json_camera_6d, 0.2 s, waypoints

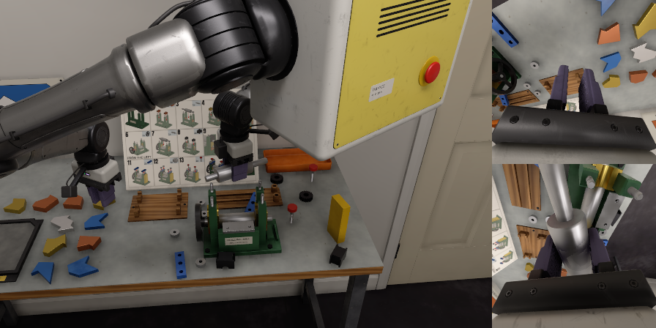R -28 15 1059, 0 81 59, 45 53 -72, 38. L -342 79 1009, 1 82 57, -90 -24 36, 18. Base. Camera 830, -1 -82 -57
{"right": {"position": [-0.028, 0.015, 1.059], "rotation": [0.892, -0.266, 0.365, 0.452, 0.530, -0.718], "gripper": 0.038}, "left": {"position": [-0.342, 0.079, 1.009], "rotation": [-0.427, 0.524, -0.737, -0.904, -0.236, 0.356], "gripper": 0.018}, "base": [0.000, 0.000, 0.000]}

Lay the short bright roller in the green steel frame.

{"right": {"position": [-0.023, 0.042, 1.048], "rotation": [0.984, -0.102, 0.143, 0.176, 0.568, -0.804], "gripper": 0.000}, "left": {"position": [-0.342, 0.079, 1.009], "rotation": [-0.427, 0.524, -0.737, -0.904, -0.237, 0.356], "gripper": 0.018}, "base": [0.000, 0.000, 0.000]}
